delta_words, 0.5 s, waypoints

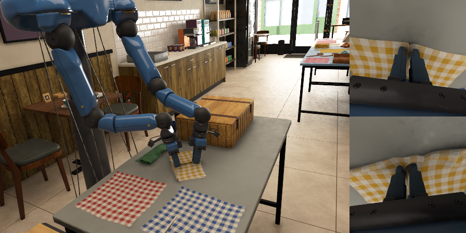R -37 636 1100, 19 98 3, -17 0 99, 12. L 53 636 1118, -18 98 -4, 17 0 -99, 12. Base. Camera 1451, -3 34 94, 100 7 0

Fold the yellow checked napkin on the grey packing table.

R left 1 down 2 away 4 tipaway 0 close 12 L left 1 down 1 away 4 close 12 B500500500
